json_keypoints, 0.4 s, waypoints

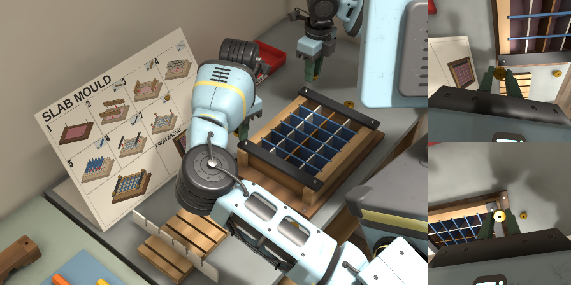R 593 -190 122, 0 0 -100, 16 -99 0, 26. L 566 96 121, 0 -1 -100, -99 15 0, 26. Base. Camera -92 717 971, 55 -46 -70, -66 -75 -2
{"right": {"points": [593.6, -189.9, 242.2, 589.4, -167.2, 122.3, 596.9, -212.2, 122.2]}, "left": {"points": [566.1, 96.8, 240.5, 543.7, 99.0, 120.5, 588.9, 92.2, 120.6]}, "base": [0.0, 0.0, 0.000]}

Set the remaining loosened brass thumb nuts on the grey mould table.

{"right": {"points": [604.7, -238.5, 242.2, 607.5, -229.4, 122.2, 599.6, -247.8, 122.3]}, "left": {"points": [599.8, 134.6, 240.5, 590.4, 138.2, 120.5, 607.9, 128.4, 120.6]}, "base": [-0.1, 0.0, 0.000]}
